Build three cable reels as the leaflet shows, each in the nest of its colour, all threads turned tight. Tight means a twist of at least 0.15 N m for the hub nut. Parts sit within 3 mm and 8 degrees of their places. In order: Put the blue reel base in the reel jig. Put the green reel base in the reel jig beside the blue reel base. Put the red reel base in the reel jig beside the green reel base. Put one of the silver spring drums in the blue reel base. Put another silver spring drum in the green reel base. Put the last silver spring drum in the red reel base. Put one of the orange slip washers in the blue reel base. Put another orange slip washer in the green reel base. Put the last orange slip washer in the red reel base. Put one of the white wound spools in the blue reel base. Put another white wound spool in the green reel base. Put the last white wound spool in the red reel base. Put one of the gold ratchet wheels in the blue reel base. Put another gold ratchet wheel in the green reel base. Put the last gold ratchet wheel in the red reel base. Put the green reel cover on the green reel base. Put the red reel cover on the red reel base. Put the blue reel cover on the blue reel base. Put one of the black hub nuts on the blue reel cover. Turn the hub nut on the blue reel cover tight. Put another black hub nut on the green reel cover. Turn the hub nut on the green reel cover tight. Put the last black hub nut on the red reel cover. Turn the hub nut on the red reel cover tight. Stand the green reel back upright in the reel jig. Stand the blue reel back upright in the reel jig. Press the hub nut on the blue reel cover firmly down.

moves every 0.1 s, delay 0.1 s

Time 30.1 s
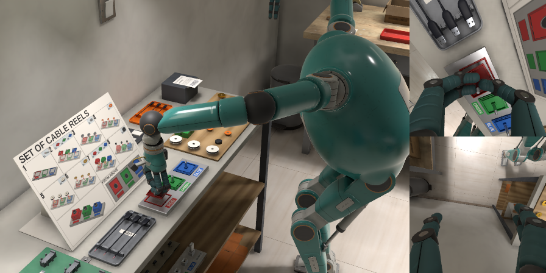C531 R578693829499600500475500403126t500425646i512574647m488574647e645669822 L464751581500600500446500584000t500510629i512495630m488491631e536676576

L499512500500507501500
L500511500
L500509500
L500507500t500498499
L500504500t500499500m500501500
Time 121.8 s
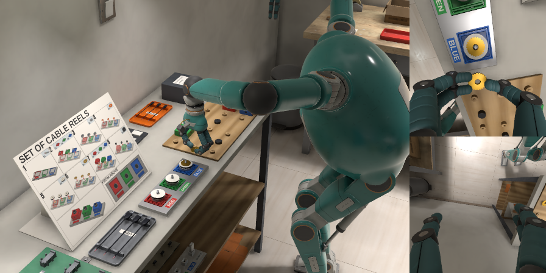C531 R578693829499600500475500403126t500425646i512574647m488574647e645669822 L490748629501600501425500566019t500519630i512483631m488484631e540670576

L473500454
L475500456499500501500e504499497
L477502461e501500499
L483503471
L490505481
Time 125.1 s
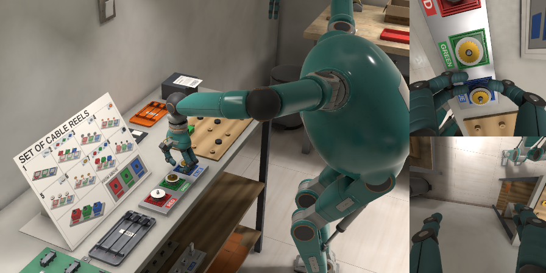C531 R578693829500600500475500403126t500425646i512574647m488574647e645669822 L482753619500600500425500566030t500524630i512477631m488478631e539672576

L521500549
L521500549
L521500549
L521500549
L521500548e482494526
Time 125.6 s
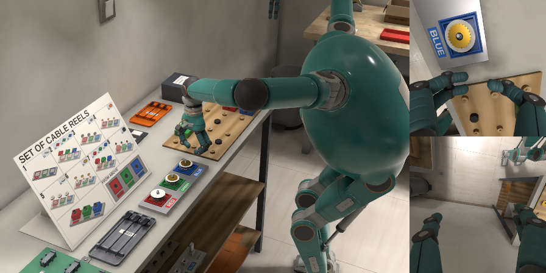C531 R578693829500600500475500403126t500425646i512574647m488574647e645669822 L493752646500600499425500566030t500524630i512477631m488478631e530669586

L521501548e481493531
L520500549e481494534
L520500549e482496535
L521500549e483497539
L521500549e485497541
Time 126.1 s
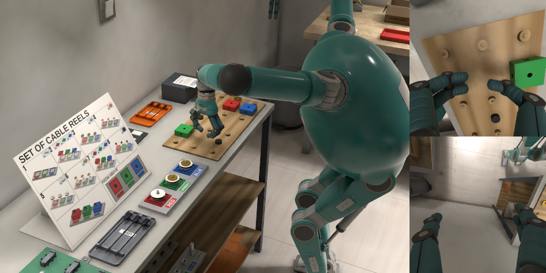C531 R578693829500600500475500403126t500425646i512574647m488574647e645669822 L504753672500600499425500566030t500524630i512477631m488478631e520667605

L521500549e487497544
L521500548e490497545
L520500549501500500500e492500546
L520500549e495500546
L521500548e498501548
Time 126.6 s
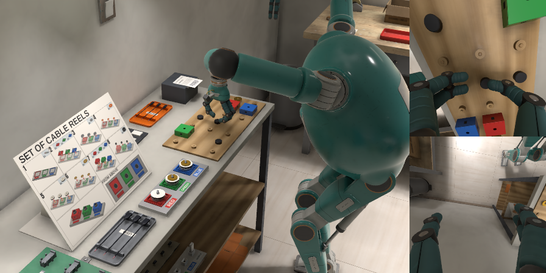C531 R578693829500600500475500403126t500425646i512574647m488574647e645669822 L515753699500600499425500566030t500524630i512477631m488478631e514666631

L521500548e501502548
L521501548e504502547
L521500549
L521500549
L521501548
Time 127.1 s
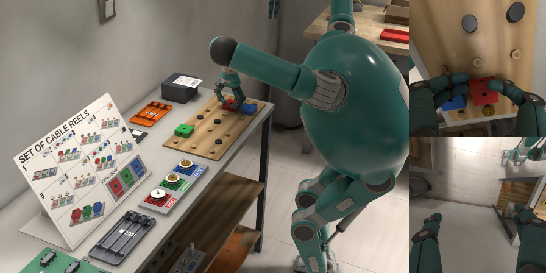C531 R578693829500600500475500403126t500425646i512574647m488574647e645669822 L528753728500600499425500566030t500524630i512477631m488478631e517668657

L519502545
L517503539
L512506528
L507507517
L503505508
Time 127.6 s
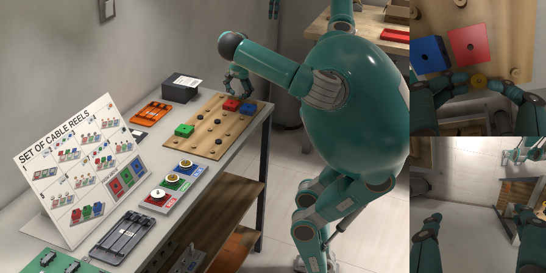C531 R578693829500600500475500403126t500425646i512574647m488574647e645669822 L534755744499600499425500566030t500524630i512477631m488478631e523673674

hold
hold
L500500499500500499500
hold
hold
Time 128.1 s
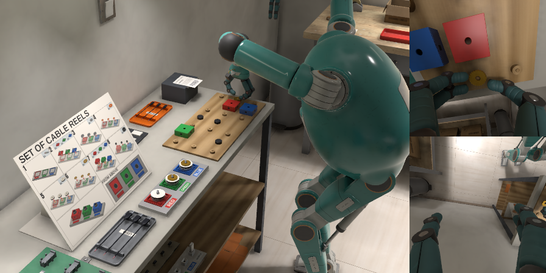C531 R578693829500600500475500403126t500425646i512574647m488574647e645669822 L534755744500600500425500566030t500524630i512477631m488478631e523673675

L500504500
L500507499
L500507499
L500505500t500496500i500505500m500504500
L500504500t500495500m500505500
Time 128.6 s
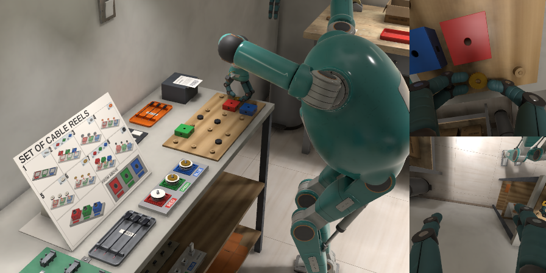C531 R578693829500600500475500403126t500425646i512574647m488574647e645669822 L534758744500600500425501566028t500523630i512478631m488478631e523675675

Li500505500m500505500
Lt500497500i500505500m500505500
L500500500t500502500i500505500m500502500
Lt500501499i500501499m500501499
Lt500498498i500501498m500502498
